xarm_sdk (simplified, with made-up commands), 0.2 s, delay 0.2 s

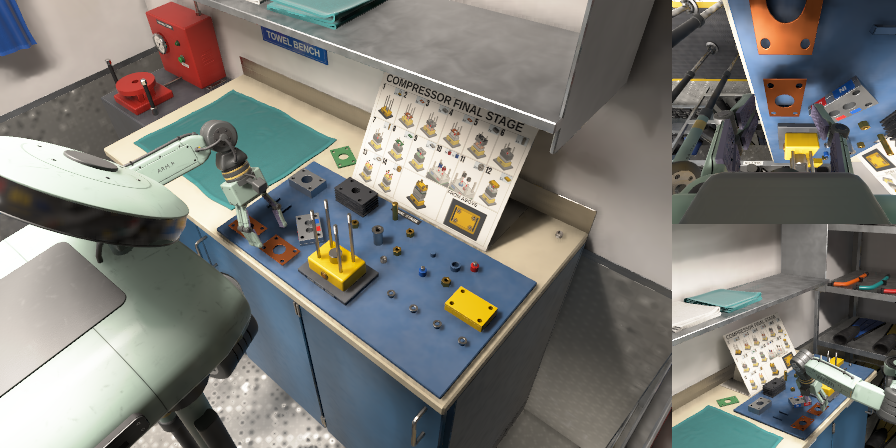R 507 181 68, -3 -42 -91, 100 -5 0, 71. Base. Camera 17 -549 912, 50 51 -70, 65 -75 -9
arm.set_servo_cartesian([507.2, 181.4, 68.4, -179.8, 25.0, 87.1])
arm.set_gripper_position(502)
base.move(0.0, 0.0, 0.0)

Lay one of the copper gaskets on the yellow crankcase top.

arm.set_servo_cartesian([508.3, 180.9, 36.9, -179.8, 24.9, 87.1])
